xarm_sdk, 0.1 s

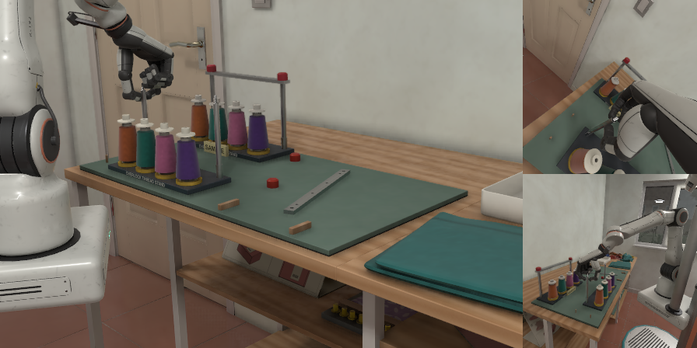R 270 550 167, 0 -2 -100, 74 68 -2, 4, tips 24 48 155, 26 85 157, 9 61 104, -14 57 92, -31 56 83. Base. Camera 281 -1173 466, 15 95 -28, 99 -17 -3
arm.set_servo_cartesian([270.5, 549.8, 167.5, -179.1, 0.6, 132.5])
arm.set_gripper_position(24)
arm.move_thumb(23.8, 48.1, 154.8)
arm.move_index(25.7, 85.1, 156.5)
arm.move_middle(9.0, 61.4, 104.0)
arm.move_ring(-13.7, 57.4, 92.3)
arm.move_little(-30.7, 55.8, 83.2)
base.move(0.0, 0.0, 0.0)

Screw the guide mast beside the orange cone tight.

arm.set_servo_cartesian([272.3, 550.1, 168.5, -179.7, 0.1, 143.1])
arm.set_gripper_position(23)
arm.move_thumb(23.7, 47.8, 154.8)
arm.move_index(25.7, 84.4, 156.0)
arm.move_middle(9.1, 62.2, 105.4)
arm.move_ring(-13.7, 57.5, 93.8)
arm.move_little(-30.5, 55.9, 84.2)
